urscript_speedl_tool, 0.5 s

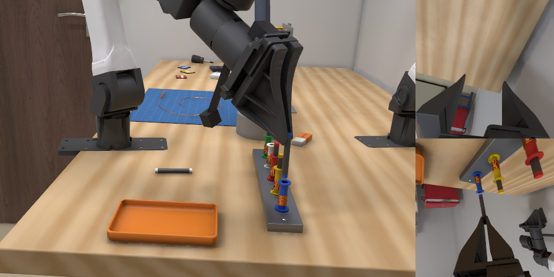R 102 168 517, 62 52 -59, 69 0 72, 7. L 474 157 518, -2 100 -1, 100 2 7, 75. Camera 281, 1 32 95, 100 -4 0

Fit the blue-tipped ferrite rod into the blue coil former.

speedl(in_tool([0.008, 0.000, 0.005, 0.00, -0.01, -0.01]), a=5) # right
rq_move(255) # right
speedl(in_tool([0.000, 0.000, 0.000, 0.00, 0.00, 0.00]), a=5) # left
rq_move(0) # left
